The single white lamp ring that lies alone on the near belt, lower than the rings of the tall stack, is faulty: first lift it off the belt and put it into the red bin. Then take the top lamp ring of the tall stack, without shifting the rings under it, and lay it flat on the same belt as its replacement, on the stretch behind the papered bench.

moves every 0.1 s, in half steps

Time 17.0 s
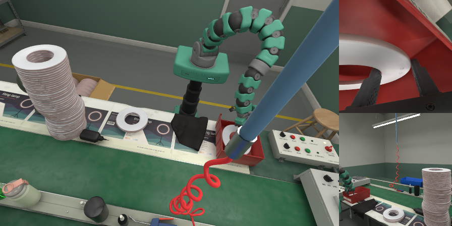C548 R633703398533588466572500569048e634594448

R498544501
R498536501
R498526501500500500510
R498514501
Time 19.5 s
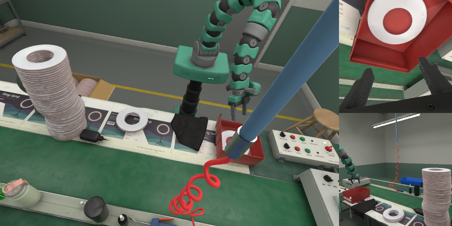C548 R605660394525587458586500552072e604551449

R392450484497528500500e417456505
R395450484496528501500e422460508
R394450483496526501500e425462512
R392452484497526503500e433468513
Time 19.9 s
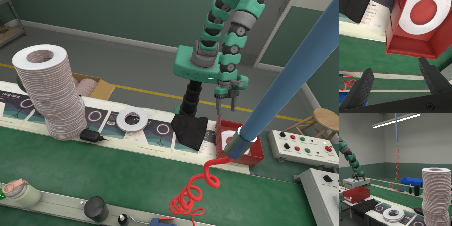C548 R583650391517586452594500534072e586542451

R392450484498528501500e447472514
R393448485498528501500e462476513
R392452487496526501500e473486508
R390454491496528501500e477490506
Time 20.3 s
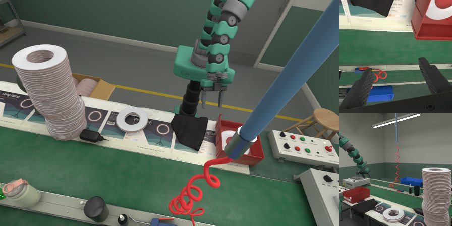C548 R560640388508586449599501516072e577537454

R390454494496528501500e477492503
R393454494498526501500e474490500
R389454496498526501500e470492498
R393458501497526500500e468494498
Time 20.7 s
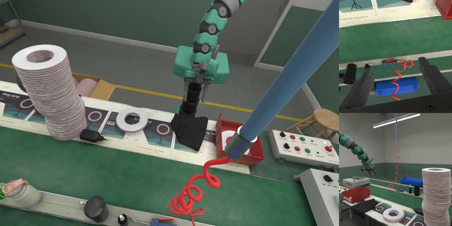C548 R537631387498585447600500496072e572535454

R390456504496526501500e465494498
R391458505496526501500e461494496
R392462509496526501500e458496495
R392460509496526501500
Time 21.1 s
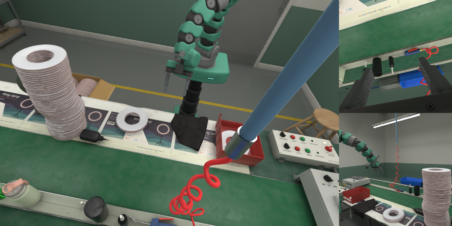C548 R514623389488584447597500478072e564534453

R391460511497522503500
R390462514497520503500
R390464516494516502500
R394466518494514505500e434494507
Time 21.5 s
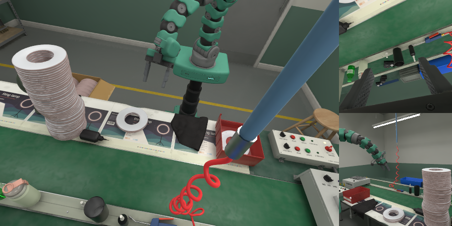C548 R491615392480582447593500464072e551532453

R393468519495514504500e434496507
R394464518495512504500e431496509
R392466522494512502500e427496515
R392466525494512505500e427498518
